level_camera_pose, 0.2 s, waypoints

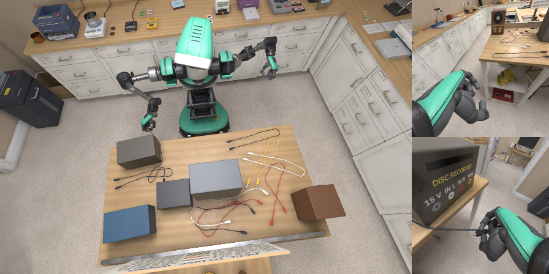R -439 1115 582, 13 93 -34, -95 2 -32, 0, tips 8 38 104, 20 55 107, 7 45 62, -10 43 56, -22 42 51. L 353 980 896, -36 88 -30, -65 -1 76, 17, tips 17 -24 107, 17 -69 108, 6 -43 74, -10 -40 66, -21 -40 59. Base. Camera 1110, -5 90 43, 100 5 0
R390779396513593466405502468000t500500500i500500500m500500500r500500500l500500500 L588745474464588470435499576017t500500500i500500500m500500500r500500500l500500500 B500500500

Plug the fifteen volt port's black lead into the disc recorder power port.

R395779395513593466405502468000t511519487i504480483 L588745474464588470435499576018 B499485500
